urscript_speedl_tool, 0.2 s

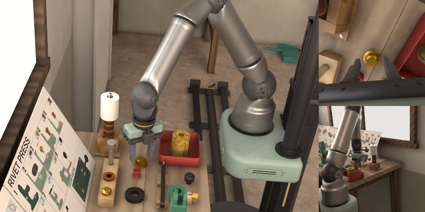R 27 1032 1304, 0 100 0, 90 -1 45, 50. Camera 1064, 4 54 84, 100 -8 0

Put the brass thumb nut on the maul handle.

speedl(in_tool([-0.002, 0.002, 0.045, 0.00, 0.00, 0.00]), a=5)
rq_move(140)
